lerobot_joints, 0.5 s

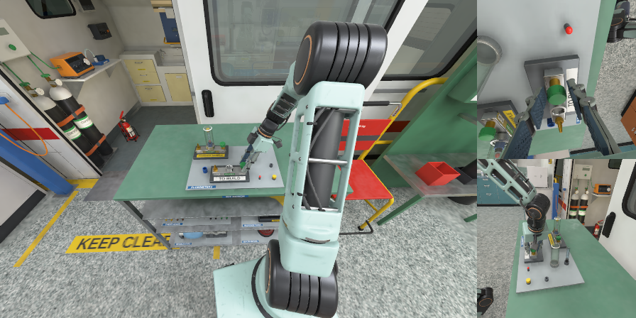R joints 21 29 5 106 27 55 57, 484 -20 83, 0 43 -90, -100 2 1, 40. Torso joints 281. Camera -1 117 630, 69 -16 -71, -22 -98 0
{"j1.pos": 21.4, "j2.pos": 29.4, "j3.pos": 5.3, "j4.pos": 106.5, "j5.pos": 27.0, "j6.pos": 54.9, "j7.pos": 56.8, "grip.pos": 29, "t1.pos": 281.3}

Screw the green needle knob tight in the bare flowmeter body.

{"j1.pos": 3.0, "j2.pos": 24.4, "j3.pos": -2.6, "j4.pos": 109.3, "j5.pos": 8.2, "j6.pos": 47.1, "j7.pos": 80.3, "grip.pos": 29, "t1.pos": 281.3}
